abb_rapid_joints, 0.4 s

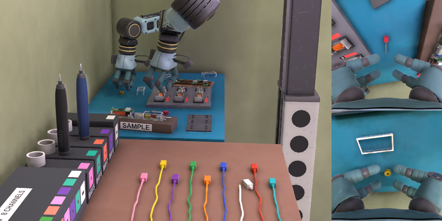R joints 29 14 -50 74 26 -80 -44, 477 -96 13, 11 -1 -99, 8 100 0, 23, tips 19 -19 109, 19 20 109, -19 20 109, -19 -19 109. L joints 45 50 -91 123 -145 71 149, 331 127 74, 19 -8 -98, 37 93 -1, 23, tips 18 20 109, 19 -20 109, -19 -20 109, -19 19 109. Torso joints 875. Base. Camera 160 1763 526, 9 -95 -30, -100 -9 0
T_ROB_R: MoveAbsJ [28.9,13.7,-50.5,73.7,25.9,-80.1,-43.9], vmax, fine, tool0;
T_ROB_R: g_MoveTo 23.0;
T_ROB_R: Set_thumb [18.8,-19.3,109.4];
T_ROB_R: Set_index [18.6,19.9,109.0];
T_ROB_R: Set_middle [-18.6,19.5,109.2];
T_ROB_R: Set_ring [-18.6,-19.4,109.3];
T_ROB_L: MoveAbsJ [44.7,49.9,-90.7,123.0,-144.6,71.1,149.1], vmax, fine, tool0;
T_ROB_L: g_MoveTo 23.1;
T_ROB_L: Set_thumb [18.4,19.6,109.1];
T_ROB_L: Set_index [18.6,-19.7,109.3];
T_ROB_L: Set_middle [-18.6,-19.6,109.3];
T_ROB_L: Set_ring [-18.6,19.2,109.3];
Set_torso [875.1];
Set_base [0.0,0.0,0.0];

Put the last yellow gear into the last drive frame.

T_ROB_R: MoveAbsJ [31.0,11.7,-48.1,72.2,22.5,-81.8,-34.9], vmax, fine, tool0;
T_ROB_R: g_MoveTo 22.7;
T_ROB_R: Set_thumb [18.8,-19.4,109.4];
T_ROB_R: Set_index [18.6,19.9,109.5];
T_ROB_R: Set_middle [-18.6,19.3,109.1];
T_ROB_R: Set_ring [-18.6,-19.5,109.2];
T_ROB_L: g_MoveTo 23.2;
T_ROB_L: Set_thumb [18.5,18.9,109.1];
T_ROB_L: Set_index [18.6,-19.2,109.1];
T_ROB_L: Set_middle [-18.6,-19.9,109.4];
T_ROB_L: Set_ring [-18.6,19.5,109.4];
